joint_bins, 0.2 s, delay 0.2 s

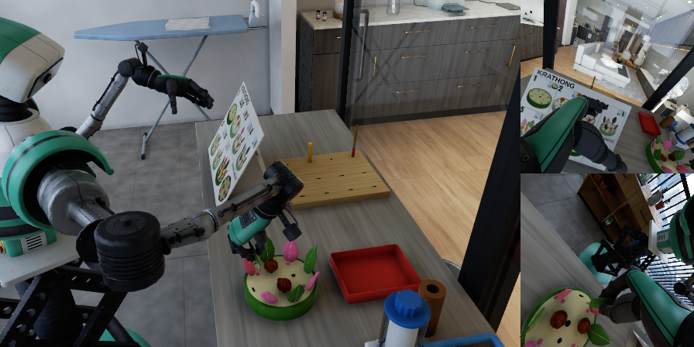R joints 59 100 -57 104 120 -96 -151, 331 -444 165, 34 13 -93, -84 49 -23, 2, tips 15 38 125, 25 54 126, 6 56 126, -10 42 58, -22 41 52. L joints 44 21 -17 115 61 -77 59, 502 8 325, -12 -85 -51, -99 13 2, 96, tips 15 12 123, 21 -106 124, 4 -106 125, -13 -107 122, -28 -104 102. Torso joints 259. Base. Camera -163 -1032 867, 56 63 -54, 74 -67 -3

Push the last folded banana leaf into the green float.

124 124 125 129 120 130 117 0 128 128 128 128 128 128 128 128 128 128 128 128 128 128 128 128 128 128 128 128 128 128 255 128 128 128 128 128 128 128 128 128 128 128 128 128 128 128 128 128 128 128
